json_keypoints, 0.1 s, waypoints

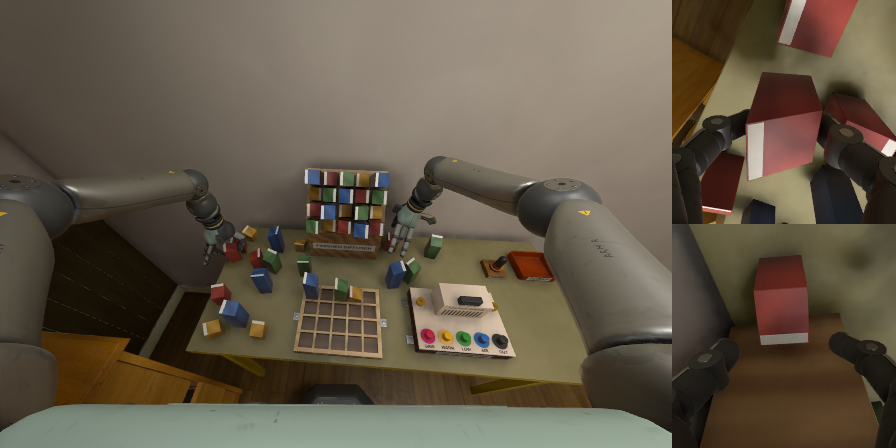R 674 -219 101, 4 25 -97, -99 15 0, 60, tips 0 -40 145, 23 102 129, 0 38 146, -23 102 129. L 596 381 90, 0 -1 -100, 40 -92 1, 34, tips 0 27 144, 23 -89 140, 0 -25 146, -23 -89 140. Base. Camera 135 1 766, 66 0 -75, 1 -100 0
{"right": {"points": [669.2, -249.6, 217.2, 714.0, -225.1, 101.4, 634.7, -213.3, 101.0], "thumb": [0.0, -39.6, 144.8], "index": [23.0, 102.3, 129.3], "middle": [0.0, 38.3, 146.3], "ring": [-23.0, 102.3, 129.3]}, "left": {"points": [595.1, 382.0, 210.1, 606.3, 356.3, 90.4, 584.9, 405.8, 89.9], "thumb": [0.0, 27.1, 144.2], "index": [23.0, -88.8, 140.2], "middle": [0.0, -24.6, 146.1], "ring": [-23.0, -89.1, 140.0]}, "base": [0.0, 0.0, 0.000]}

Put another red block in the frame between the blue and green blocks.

{"right": {"points": [669.1, -249.9, 217.2, 714.1, -225.3, 101.4, 634.2, -213.4, 101.1], "thumb": [0.0, -40.3, 144.7], "index": [23.0, 101.7, 130.1], "middle": [0.0, 38.4, 146.4], "ring": [-23.0, 101.7, 130.1]}, "left": {"points": [595.5, 381.9, 210.3, 603.1, 362.7, 90.5, 587.7, 399.2, 90.2], "thumb": [0.0, 3.9, 135.6], "index": [23.0, -89.7, 139.8], "middle": [0.0, 9.6, 131.1], "ring": [-23.0, -89.5, 139.9]}, "base": [-0.7, 0.2, 0.000]}
